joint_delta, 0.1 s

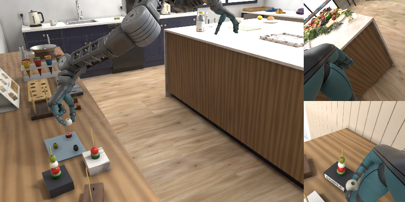R joints -32 59 -115 97 -17 -83 -81, -358 -479 184, 26 -31 -92, -77 -64 0, 9, tips 15 30 124, 15 64 125, 6 44 64, -10 42 56. L joints 60 24 -77 117 28 -98 81, 459 -6 379, 0 0 -100, -100 0 0, 96, tips 15 12 123, 21 -106 124, 4 -106 125, -13 -107 122. Torso joints 591. Base. Camera -175 -1371 632, 14 90 -41, 99 -17 -4

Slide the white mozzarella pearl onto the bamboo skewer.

R525566492563477485466491t501509498i501492498m500501499r500501499 L500500500500501500500500
